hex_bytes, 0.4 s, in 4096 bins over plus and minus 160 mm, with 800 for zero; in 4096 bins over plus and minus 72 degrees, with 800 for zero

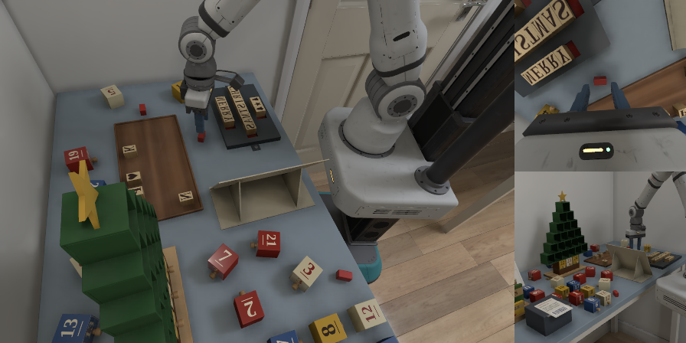R -84 536 559, 0 100 0, -9 0 -100, 40. Base. Camera 601, 9 79 60, 99 -11 0

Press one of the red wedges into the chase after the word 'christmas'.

7FB7F9888800800813A37800800800
